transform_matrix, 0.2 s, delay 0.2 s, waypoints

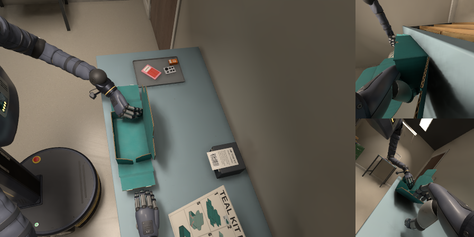R 468 -337 921, 3 66 -75, 4 75 66, 64, tips 15 7 124, 21 86 126, 4 86 125, -13 87 122, -28 89 109. L 524 52 893, 82 -16 -55, 15 99 -6, 0, tips 15 -40 123, 20 -52 125, 5 -52 125, -12 -51 122, -27 -50 109. Camera 429 -511 1873, 24 45 -86, 96 -25 14
right matrix: -0.999 0.036 0.032 0.468 0.048 0.753 0.656 -0.337 -0.001 0.657 -0.754 0.921; gripper: 0.064; thumb: 0.015 0.007 0.124; index: 0.021 0.086 0.126; middle: 0.004 0.086 0.125; ring: -0.013 0.087 0.122; little: -0.028 0.089 0.109
left matrix: -0.552 0.150 0.820 0.524 0.036 0.987 -0.157 0.052 -0.833 -0.057 -0.550 0.893; gripper: 0.000; thumb: 0.015 -0.040 0.123; index: 0.020 -0.052 0.125; middle: 0.005 -0.052 0.125; ring: -0.012 -0.051 0.122; little: -0.027 -0.050 0.109

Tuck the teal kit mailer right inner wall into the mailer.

right matrix: -0.999 0.032 0.029 0.468 0.043 0.816 0.576 -0.317 -0.005 0.577 -0.817 0.901; index: 0.021 0.086 0.125; little: -0.028 0.088 0.109
left matrix: -0.554 0.150 0.818 0.523 0.035 0.987 -0.158 0.052 -0.831 -0.059 -0.552 0.891; thumb: 0.016 -0.066 0.111; index: 0.019 -0.034 0.116; middle: 0.005 -0.045 0.120; ring: -0.011 -0.046 0.119; little: -0.027 -0.051 0.109
